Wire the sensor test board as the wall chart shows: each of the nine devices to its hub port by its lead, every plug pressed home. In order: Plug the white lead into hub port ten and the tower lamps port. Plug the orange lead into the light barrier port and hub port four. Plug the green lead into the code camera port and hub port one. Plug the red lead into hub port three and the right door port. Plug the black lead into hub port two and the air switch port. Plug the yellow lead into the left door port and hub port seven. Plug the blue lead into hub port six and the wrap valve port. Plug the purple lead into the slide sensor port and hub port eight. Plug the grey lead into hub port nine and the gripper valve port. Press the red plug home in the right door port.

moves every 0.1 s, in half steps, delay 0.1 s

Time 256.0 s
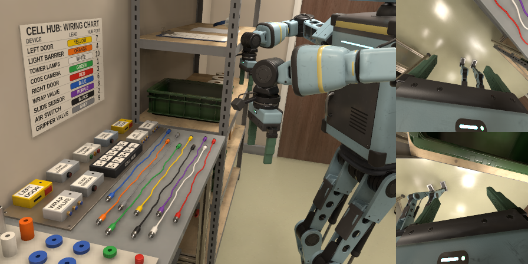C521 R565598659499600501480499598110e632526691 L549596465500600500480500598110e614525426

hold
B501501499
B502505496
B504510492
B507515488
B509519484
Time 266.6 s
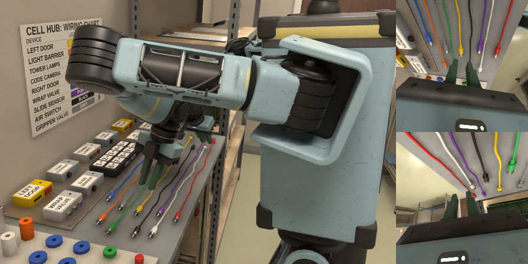C521 R518624545535579550414506550020e544547571 L477618447475595479587512452020e464528396

R495510513517474497500 L525526459453476503500
R495512513521476499500 L523526458452476507500
R495512511520478501500 L523528458453478508500e517542569
R495510509517482502500 L519524467461484507500
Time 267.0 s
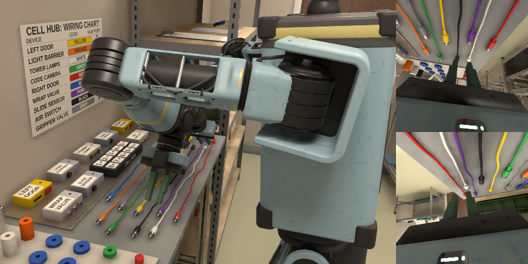C521 R517626549526571565406503534020e540548567 L483623438480580443595501468020e466536411

R496506507513486502500 L514518478472490506500
L508510488485496504500
R500502500503498499500 L503504495
hold
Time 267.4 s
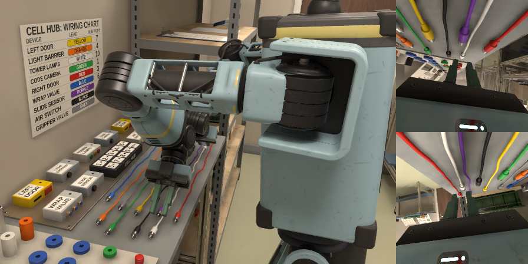C521 R516628550518565574403500524020e538549565 L486627432482564426597500476020e468543420

hold
R501510516502504501500 L496514478500504500500
R502522532502506501500 L492526458500510500500
R503528533 L492530458
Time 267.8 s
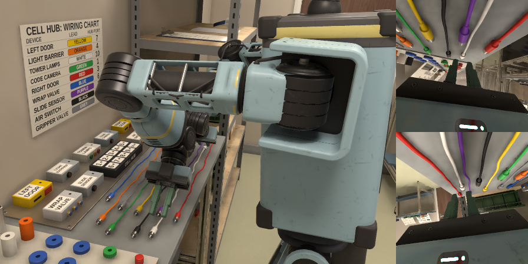C521 R516628551519564574403500525020e538550565 L485629430481564426597500475020e468543419

R505526525500502500500 L494526472
R505520516 L496520485
R503514508 L496514494
R501508503 L498508499
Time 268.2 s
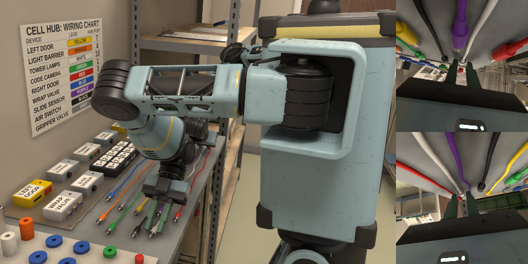C521 R518634557521564574404500527020e540552566 L484634424478564426596500472020e467546416

R500508500 L500506500
hold
R499508502498500499480 L498506499501502498480
hold
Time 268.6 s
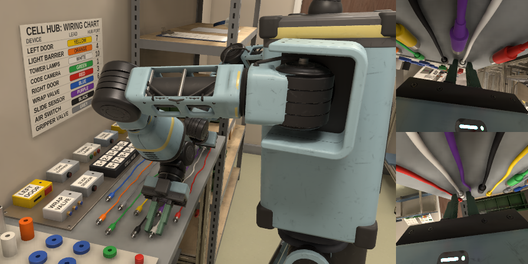C521 R518634557520563575404499527019e540552566 L484635424478564426596500472020e468547416

R502506501
L501506498502500501500
hold
hold
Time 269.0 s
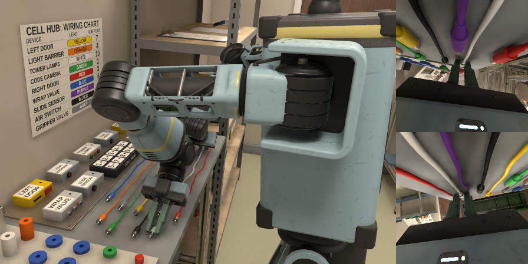C521 R517634557520563575404499527012e540552566 L484635424478564426596500471012e467547416

R504472502497502501500 L500474500503498499500
R502436501496504504500e512450524 L502436501506496501500
R496400498486508515500 L504402506520490505500
R498390490474514520500 L509392509535484506500e490400430
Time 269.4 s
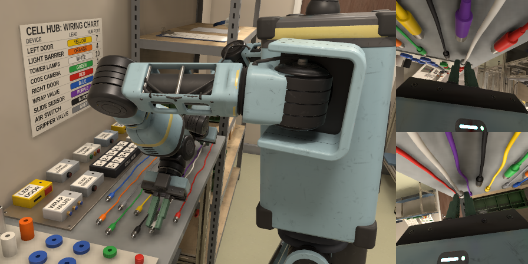C521 R517628558520565573404497528012e542548569 L484628424478565428596501472012e466542413

R498398486467518526500 L512400513543480508500
R496414485463520528500 L512414515545478509500
R491430487461520529500 L505432521547476508500
R480442490461520529500 L497444528547476508500
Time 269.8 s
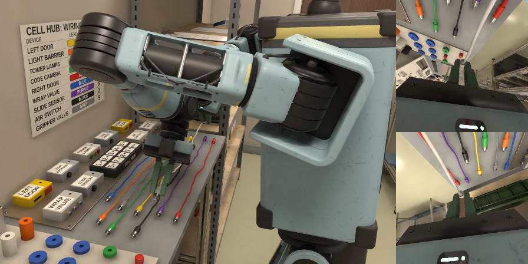C521 R517606555513583554410487541012e556534580 L486607426483583447598513487012e465522396

R465456494462520530500 L486456540547478508500
R450464497462520530500e551490519 L476464553546478510500
R437474500462520530500e538496514 L464474562546478510500
R424480504460520531500e527506509 L453480575549478509500
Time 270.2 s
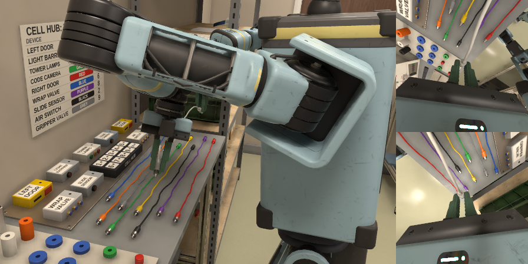C521 R510595553498596528421481559012e569530586 L484597435484596477598519511012e467516380

R412490505461518529500 L448490586549478509500
R401490506461520532500 L441492595548478511500
R394502507462520530500 L435502602548478511500e492526512
R384506508462518530500 L429504610548478511500e488530523
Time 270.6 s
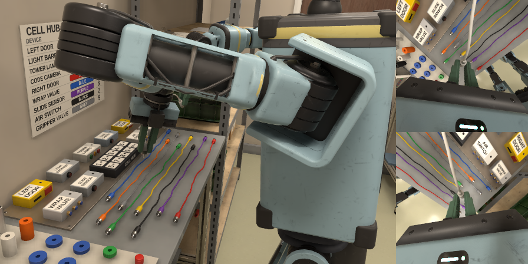C521 R491592555477597501435484575012e573533587 L473593453478597509593517534012e467519376

R380506507465518529500 L427504613546480510500e487536534
R383508501468518528500 L432506613542482510500e487540547
R384506486472514524500 L444504620536484509500e487538565
R390506469477512520500 L462504624530488506500e491538580
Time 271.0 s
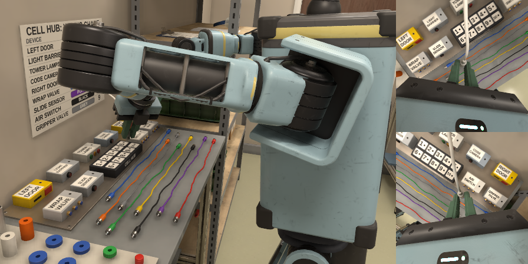C521 R466592557455587481449492586012e565539584 L458594478469587537585508553012e464526383

R394506453481510515500 L478504628524490505500e497534595
R398504444487508513500 L487504628520492505500e504530603
R401512439494504508500 L491510628512496504500e513528612
R405522439 L493520624e524528617
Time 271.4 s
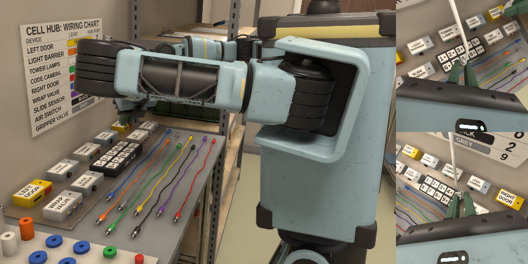C521 R442593549443578473456499590012e549545575 L453594505462578550580500560012e464533403

R408532433500500500500 L499530623e536532619
R417548433 L506548613e543542614
R443578449 L510576581e542554586
R470602467 L511600546e536566558
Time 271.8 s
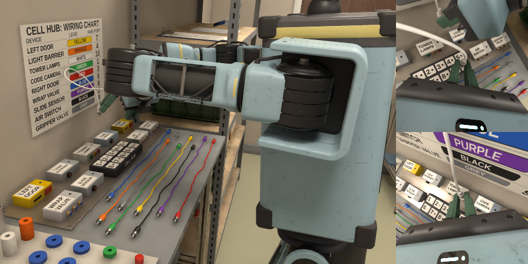C521 R420601535442577472457500590012e528552551 L453602533462577551579499561012e474543432

R488596483 L507594521e527560531
R498574490 L504574506e517544515
R502540496 L503540499
R501516498500500500500
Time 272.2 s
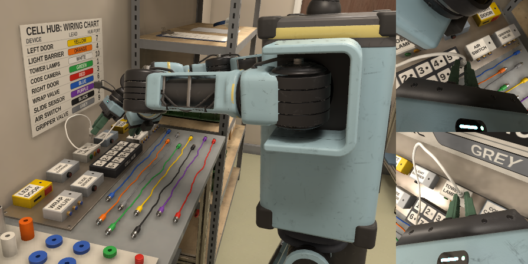C521 R418617533442577473457500590012e525559543 L453619537461577551579499561012e477552436

L502502501
hold
R501502498
hold
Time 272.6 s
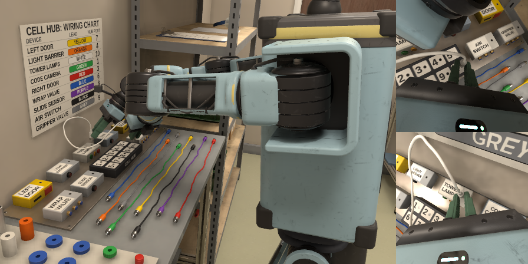C521 R418619532442577473457500590012e525560541 L454621537461577551580500561012e478553436

hold
hold
hold
hold
